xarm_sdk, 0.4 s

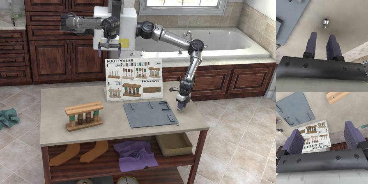R 590 -49 510, 0 0 -100, 0 -100 0, 94. L 437 472 53, 0 0 -100, -63 77 0, 26. Base. Camera 2155 -98 1281, -83 12 -54, 9 99 9
right.set_servo_cartesian([590.0, -48.6, 509.5, -180.0, 0.0, 0.0])
right.set_gripper_position(850)
left.set_servo_cartesian([437.5, 471.9, 53.3, 179.9, -0.1, -140.7])
left.set_gripper_position(235)
base.move(0.0, 0.0, 0.0)

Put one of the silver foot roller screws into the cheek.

right.set_servo_cartesian([589.7, -48.7, 509.7, -180.0, 0.0, 0.0])
left.set_servo_cartesian([433.8, 474.5, 16.9, 179.9, -0.1, -140.0])
left.set_gripper_position(0)
base.move(0.0, -0.1, 0.0)
